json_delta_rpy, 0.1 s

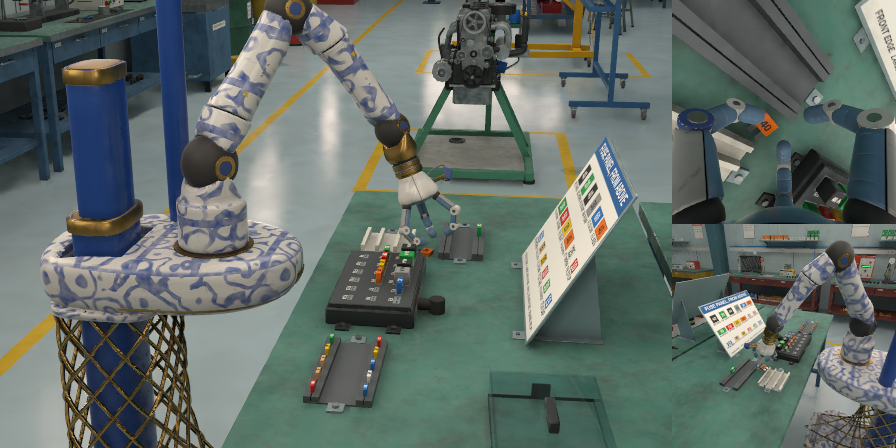R 489 189 36, 39 -11 -91, 20 -96 20, 47, tips 0 -32 132, 27 16 132, -27 15 133. Base. Camera 630 -1707 705, -18 93 -32, 98 18 -1

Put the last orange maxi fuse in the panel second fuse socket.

{"arm": {"position": {"x": -1.3, "y": 0.6, "z": -7.2}}}
